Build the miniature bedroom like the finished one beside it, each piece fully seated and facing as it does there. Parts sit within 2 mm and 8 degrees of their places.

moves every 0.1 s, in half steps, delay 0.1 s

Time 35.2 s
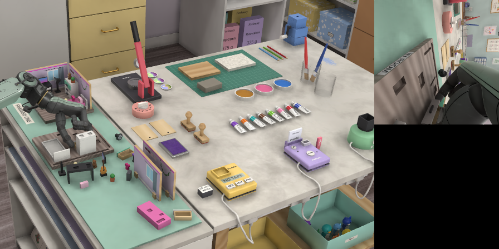C532 R425785681542568439583500556031t520521649i519590650m508554576r487551568e345721619

R497500505500498500500
R494500508499486502500
R494500508497476501500
R496500503497482501500
hold
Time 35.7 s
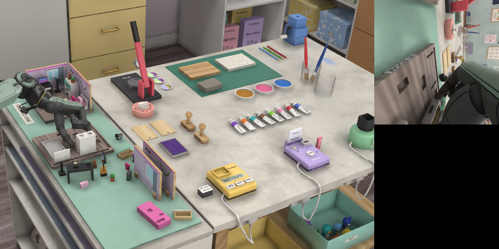C532 R424786682547567443577501564031t520521649i519590650m508554576r487551568e344722616

hold
hold
hold
hold
R500476500
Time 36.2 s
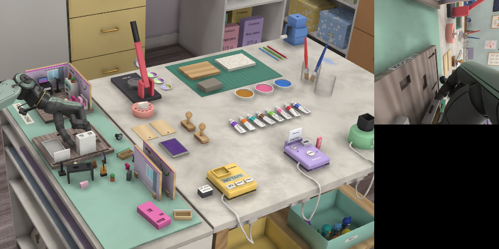C532 R424785683548567444575501566031t520521649i519590650m508554576r487551568e344722615

R500446500
R502414501502506501500
R504392497502512501500
R516388481504518502500
R532402458504522502500
